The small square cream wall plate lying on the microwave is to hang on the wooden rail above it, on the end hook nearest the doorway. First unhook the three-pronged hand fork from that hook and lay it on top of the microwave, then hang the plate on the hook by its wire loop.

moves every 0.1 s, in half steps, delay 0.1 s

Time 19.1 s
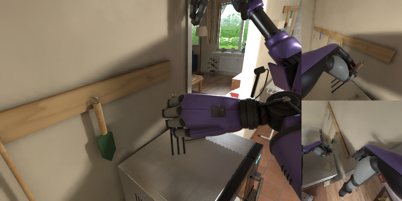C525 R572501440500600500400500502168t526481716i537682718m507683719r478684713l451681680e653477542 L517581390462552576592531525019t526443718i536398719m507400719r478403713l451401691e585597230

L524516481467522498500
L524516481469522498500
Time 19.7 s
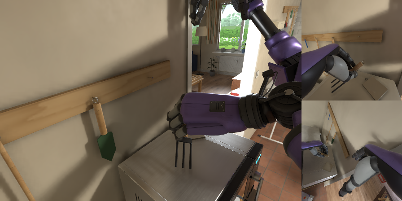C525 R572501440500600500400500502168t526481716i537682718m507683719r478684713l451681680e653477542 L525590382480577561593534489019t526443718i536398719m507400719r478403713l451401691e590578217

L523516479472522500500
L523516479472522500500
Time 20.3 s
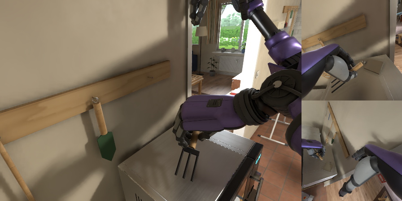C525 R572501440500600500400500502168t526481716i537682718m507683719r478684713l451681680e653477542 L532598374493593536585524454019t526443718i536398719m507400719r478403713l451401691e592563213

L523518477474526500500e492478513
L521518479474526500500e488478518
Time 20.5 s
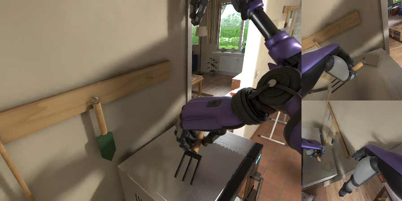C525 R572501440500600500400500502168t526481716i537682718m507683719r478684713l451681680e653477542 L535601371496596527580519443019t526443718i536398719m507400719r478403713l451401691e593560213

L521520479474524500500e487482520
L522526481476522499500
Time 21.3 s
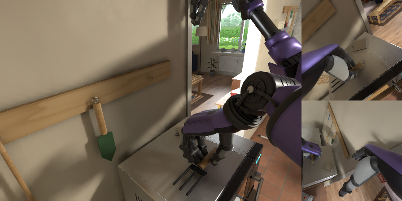C525 R572501440500600500400500502168t526481716i537682718m507683719r478684713l451681680e653477542 L541616362500600500561500421019t526443718i536398719m507400719r478403713l451401691e590556217

L504510499
hold
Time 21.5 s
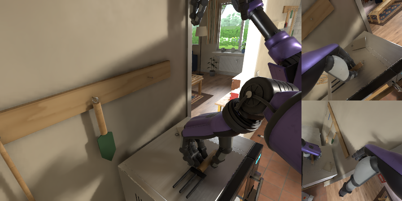C525 R572501440500600500400500502168t526481716i537682718m507683719r478684713l451681680e653477542 L541618362501600500561500421019t526443718i536398719m507400719r478403713l451401691e590558217

hold
hold
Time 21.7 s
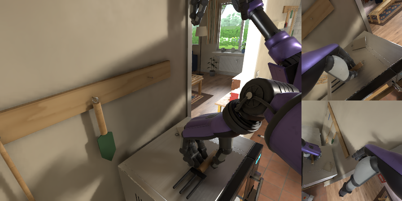C525 R572501440500600500400500502168t526481716i537682718m507683719r478684713l451681680e653477542 L541618362500600501562500421019t526443718i536398719m507400719r478403713l451401691e590558216

hold
L502502502
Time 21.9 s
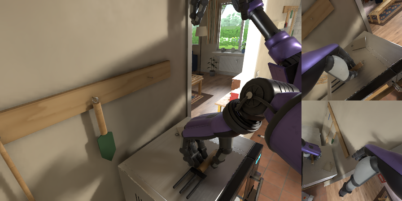C525 R572501440500600500400500502168t526481716i537682718m507683719r478684713l451681680e653477542 L541618362500600501562500421019t526443718i536398719m507400719r478403713l451401691e590558216

L504506501t500482495
L504510499
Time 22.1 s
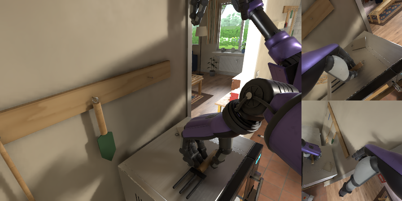C525 R572501440500600500400500502168t526481716i537682718m507683719r478684713l451681680e653477542 L541619362500600501562500421019t526443718i536398719m507400719r478403713l451401691e590558216

L504510499
L504508499
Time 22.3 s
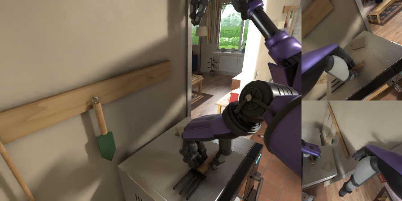C525 R572501440500600500400500502168t526481716i537682718m507683719r478684713l451681680e653477542 L541620362500600501562500421019t526443718i536398719m507400719r478403713l451401691e590559216

L504508499e493510509
R504500501 L504498499e493510509
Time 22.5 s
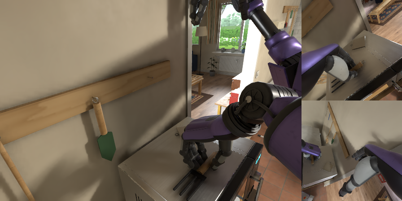C525 R572501440500600500400500502168t526481716i537682718m507683719r478684713l451681680e653477542 L541620362500600501562500421019t526443718i536398719m507400719r478403713l451401691e590559216

hold
hold
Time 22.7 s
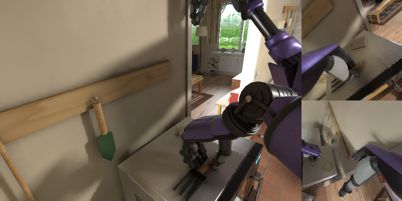C525 R572501440500600500400500502168t526481716i537682718m507683719r478684713l451681680e653477542 L541620362501600500562500421019t526443718i537398719m507399719r478403713l451401691e590559216

L502498502
hold
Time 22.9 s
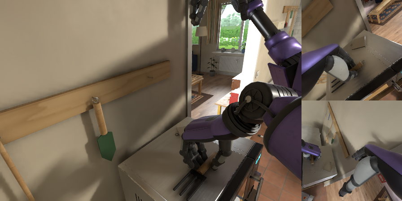C525 R572501440500600500400500502168t526481716i537682718m507683719r478684713l451681680e653478542 L541620362501600500562500421019t526443718i537398719m507399719r478403713l451401691e590559216

hold
Lt500489497i500506498m500503499r500501500
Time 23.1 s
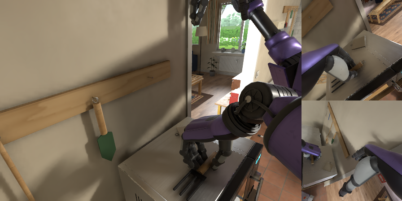C525 R572501440500600500400500502168t526481716i537682718m507683719r478684713l451681680e653478542 L541620362501600501562500421019t526443718i537398719m507399719r478403713l451401691e590559216

Lt500498500i500501500m500501500r500501500
Lt500501500i500499500m500499500r500499500l500499500
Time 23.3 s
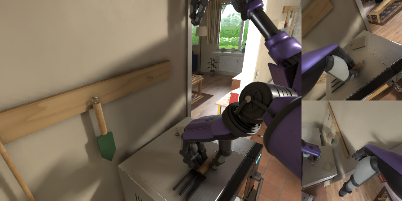C525 R572501440500600500400500502168t526481716i537682718m507683719r478684713l451681680e653478542 L541620362501600500562500421019t526443718i537397719m507399720r478403713l451401691e590559216

Lt500503500i500498500m500498500r500497500l500497500
Lt500503500i500496500m500496500r500496500l500495500
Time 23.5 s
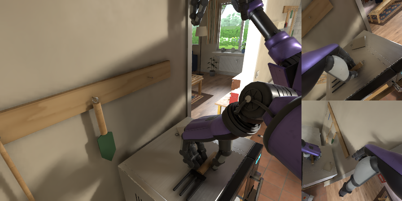C525 R572501440500600500400500502168t526481716i537682718m507683719r478684713l451681680e653478542 L541620362501600501562500421022t526445718i537396720m507398720r478403713l452400691e590559216

Lt500506500i500493500m500491500r500491500l500491500
Lt500515500i500486500m500484500r501488499l501484500
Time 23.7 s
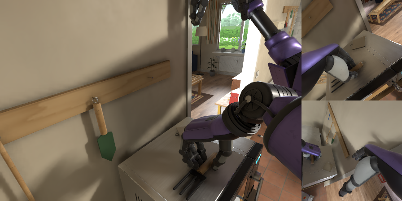C525 R572501440500600500400500502168t526481716i537682718m507683719r478684713l451681680e653478542 L541620362500600501562500421025t526446718i537394720m507396720r478400713l452397691e590559216

Lt500525499i500480500m500484499r501482499l500476500
Lt500534499i500477500m500483500r500476500l501478501
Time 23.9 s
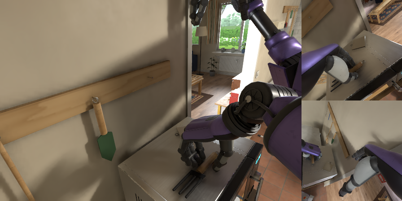C525 R572501440500600500400500502168t526481716i537682718m507683719r478684713l451681680e653478542 L541620362500600501562500421045t526455718i537384720m507385720r478391712l452385691e590559216

Lt500530499i500475500m500481500r500470501l500474500
Lt500521500i500470499m500478501r499467501l500471499
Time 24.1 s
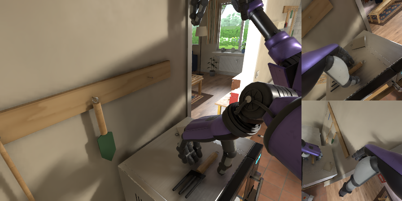C525 R572501440500600500400500502168t526481716i537682718m507683719r478684713l451681680e653478542 L541620362500600501562500421080t526478717i537369720m507374719r478374712l452369692e590559216

Lt500512500i500477499m500477500r500473500l500475497
Lt500505501i500488500m500480500
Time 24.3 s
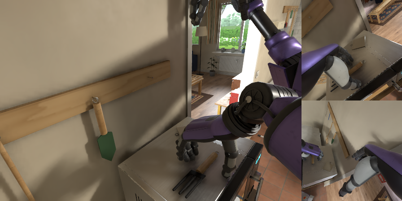C525 R572501440500600500400500502168t526481716i537682718m507683719r478684713l451681680e653478542 L541620362500600501562500421111t526491717i537349719m507359720r478352713l452347692e590559216

Lm500486499l500495499
Lt500499500l500499500
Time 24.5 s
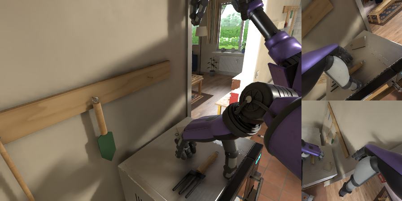C525 R572501440500600500400500502168t526481716i537682718m507683719r478684713l451681680e653478542 L541620362500600501562500421124t526494718i537342719m507346720r478343713l452340690e590559216

Li500501500m500498500l500499500
hold
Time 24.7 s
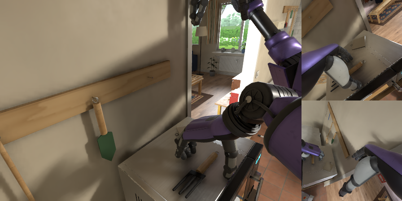C525 R572501440500600500400500502168t526481716i537682718m507683719r478684713l451681680e653478542 L541620362500600501562500421125t526493718i537342720m507342719r478342713l452339690e590559216

Lm500501500
L504496499
L504490499
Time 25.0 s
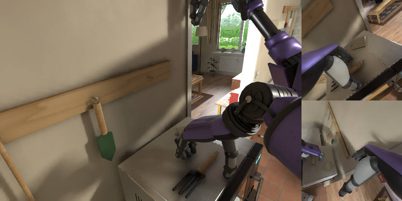C525 R572501440500600500400500502168t526481716i537682718m507683719r478684713l451681680e653478542 L541620362500600501562500421124t526493717i537343720m507342719r478342713l452340690e590559216

L502482502
L502472502
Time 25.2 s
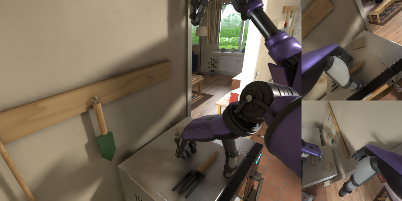C525 R572501440500600500400500502168t526481716i537682718m507683719r478684713l451681680e653478542 L541619362500600501562500421124t526493717i537343720m507343719r478342713l452340690e590559216

L503466504
L503464508500502500500
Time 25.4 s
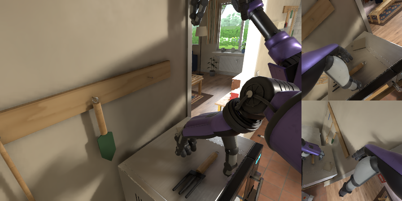C525 R572501440500600500400500502168t526481716i537682718m507683719r478684713l451681680e653478542 L541616362500600501562500421124t526493717i537343720m507343719r478342713l452340690e590558217

L504470514498504500500
L501480524498508500500
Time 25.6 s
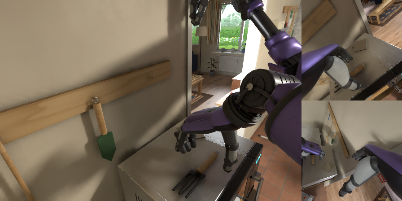C525 R572501440500600500400500502168t526481716i537682718m507683719r478684713l451681680e653478542 L541612363500600501561500421124t526493717i537343720m507343719r478342713l452340690e590556217

L501488536500510500500
L500492542500512500500
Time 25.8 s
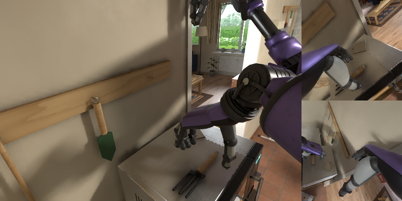C525 R572501440500600500400500502168t526481716i537682718m507683719r478684713l451681680e653478542 L541611366500600500558500418124t526493717i537343720m507343719r478342713l452340690e588555220

L502494546500512500500e472504544
L503496548500512502500
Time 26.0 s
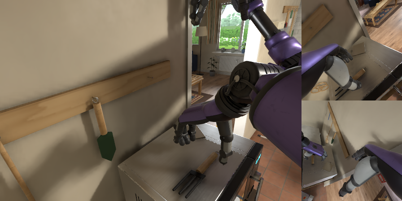C525 R572501440500600500400500502168t526481716i537682718m507683719r478684713l451681680e653478542 L540610371501600499554499416124t526493717i537343720m507343719r478342713l452340690e586555224

L503496550502514502500
L503498548502514502500
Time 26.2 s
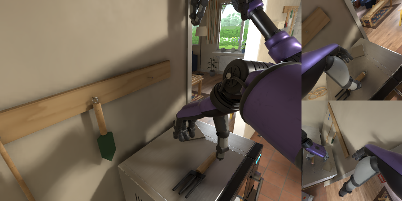C525 R572501440500600500400500502168t526481716i537682718m507683719r478684713l451681680e653477543 L540610376501600499549498413124t526493717i537343720m507343719r478342713l452340690e583554229

L500498546502512502500
L503498548502512502500
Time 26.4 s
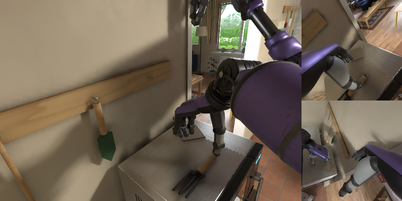C525 R572501440500600500400500502168t526481716i537682718m507683719r478684713l451681680e653477543 L540610381501600499544498410124t526493717i537343719m507343719r478342713l452340690e580554234

L503498548502512502500
L503498548503512504500
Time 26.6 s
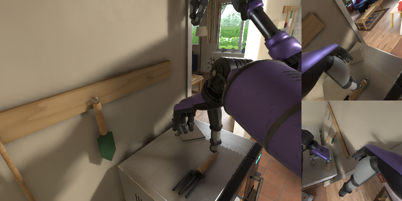C525 R572501440500600500400500502168t526481716i537682718m507683719r478684713l451681680e653477543 L540610387501600498539498408124t526493717i537343720m507343719r478342713l452340690e578555239

L503498548505512503500e482516543
L503498548504512501500
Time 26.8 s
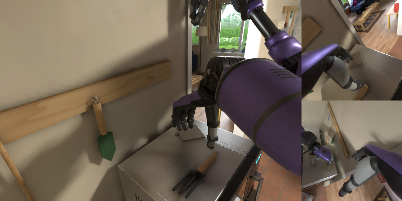C525 R572501440500600500400500502168t526481716i537682718m507683719r478684713l451681680e653477542 L540610392501600498535498406124t526493717i537343719m507343719r478342713l452340690e576555243

L502498546502512502500
L503498548502512502500
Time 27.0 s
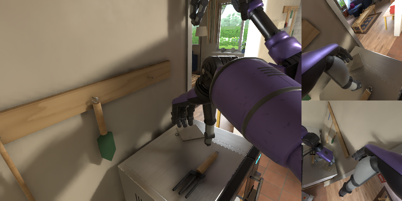C525 R572501440500600500400500502168t526481716i537682718m507683719r478684713l451681680e653478542 L540610397501600499530498404124t526493717i537343719m507343719r478342713l452340690e574555248

R504498499 L503498548503512504500
L504500546503512504500
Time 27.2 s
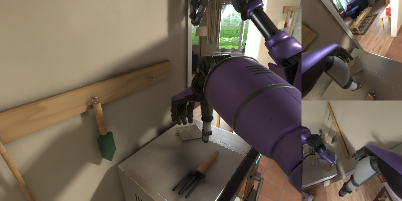C525 R572501440500600500400500502168t526481716i537682718m507683719r478684713l451681680e653477542 L539610403501600499525498403124t526493717i537343720m507343719r478342713l452340690e572556254

L504502542504510501500
L503508536504508501500e489524538
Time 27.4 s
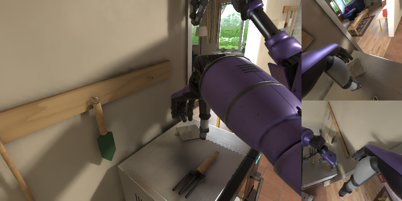C525 R572501440500600500400500502168t526481716i537682718m507683719r478684713l451681680e653477542 L540610408500600499520499402124t526493717i537343719m507343719r478342713l452340690e571557259

L502514530502508502500e492524529
L505518524502506502500e493524525
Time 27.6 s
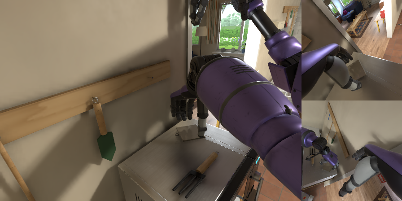C525 R572501440500600500400500502168t526481716i537682718m507683719r478684713l451681680e653477542 L539611411501600499516499401124t526493717i537343720m507343719r478342713l452340690e570558263

L504520516502502502500e495528519
L503518506
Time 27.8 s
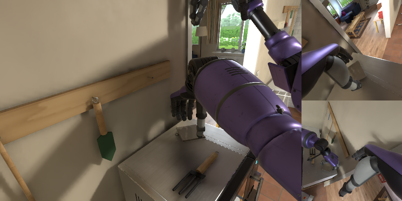C525 R572501440500600500400500502168t526481716i537682718m507683719r478684713l451681680e653477543 L539614414500600499514499401124t526493717i537343719m507343719r478342713l452340690e569558265

L502510500
L504504497502500502500
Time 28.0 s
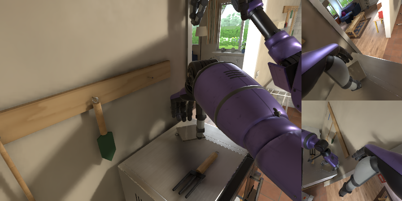C525 R572501440500600500400500502168t526481716i537682718m507683719r478684713l451681680e653477543 L539616414500600499514499401124t526493717i537343720m507343719r478342713l452340690e569560266

hold
hold
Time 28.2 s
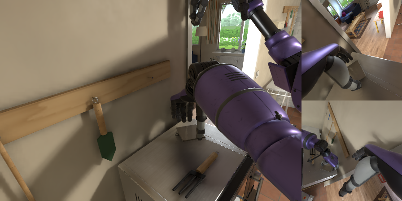C525 R572501440500600500400500502168t526481716i537682718m507683719r478684713l451681680e653477543 L539616414500600500514500401124t526493717i537343720m507343719r478342713l452340690e569561265

hold
L504500499
L504504499
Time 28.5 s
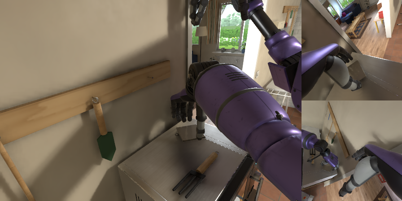C525 R572501440500600500400500502168t526481716i537682718m507683719r478684713l451681680e653477543 L539616414499600500514500401124t526493717i537343720m507343719r478342713l452340690e569561265

L504506499
L504506501500500498500
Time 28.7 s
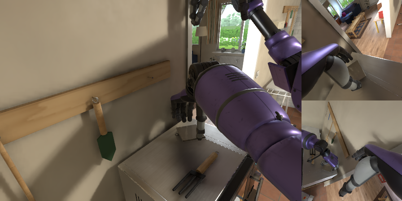C525 R572501440500600500400500502168t526481716i537682718m507683719r478684713l451681680e653477543 L539617414499600500514500401124t526493717i537343720m507343719r478342713l452340690e569561265

L504506501
L504506499
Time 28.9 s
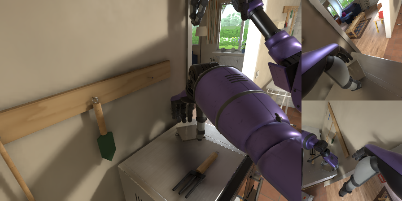C525 R572501440500600500400500502168t526481716i537682718m507683719r478684713l451681680e653477543 L539618414500600500514500401124t526493717i537343720m507343719r478342713l452340690e569562265

L502508500
L502508500
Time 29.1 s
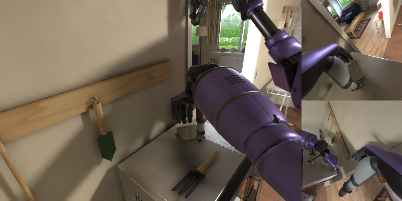C525 R572501440500600500400500502168t526481716i537682718m507683719r478684713l451681680e653477543 L540619414501600500514500401124t526493717i537343720m507343719r478342713l452340690e569562265

L504508499
L504508499
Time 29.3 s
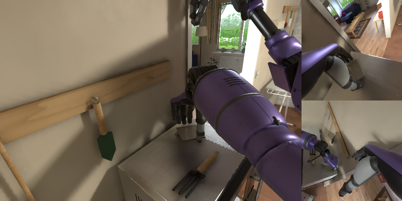C525 R572501440500600500400500502168t526481716i537682718m507683719r478684713l451681680e653477543 L539620414501600500514500401124t526493717i537343720m507343719r478342713l452340690e569563265

L504510499
R504500499 L504498499
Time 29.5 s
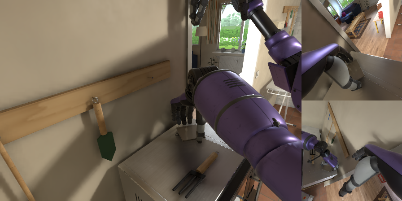C525 R572501440500600500400500502168t526481716i537682718m507683719r478684713l451681680e653477543 L539621414500600500514500401124t526493717i537343720m507343719r478342713l452340690e569564265

hold
hold
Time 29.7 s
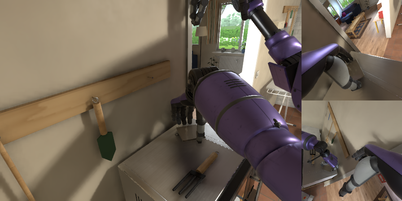C525 R572501440500600500400500502168t526481716i537682718m507683719r478684713l451681680e653477543 L540620414500600500514500401124t526493717i537343720m507343719r478342713l452340690e569564265

hold
hold
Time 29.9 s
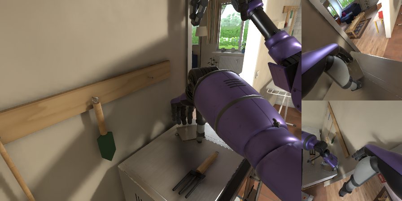C525 R572501440500600500400500502168t526481716i537682718m507683719r478684713l451681680e653477543 L540620414500600500514500401124t526493717i537343720m507343719r478342713l452340690e569564265

hold
L502494500
